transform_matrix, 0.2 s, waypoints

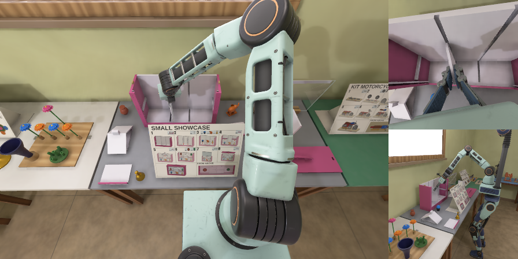R 602 260 205, 54 15 -83, 25 -97 -1, 7. Base. Camera -9 134 810, 56 -1 -83, -1 -100 0
matrix: 0.808 0.247 0.535 0.602 0.199 -0.969 0.148 0.260 0.555 -0.013 -0.832 0.205; gripper: 0.007
base: 0.000 0.000 0.000

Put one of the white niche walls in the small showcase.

matrix: 0.813 0.243 0.529 0.605 0.195 -0.970 0.145 0.259 0.549 -0.015 -0.836 0.205; gripper: 0.000
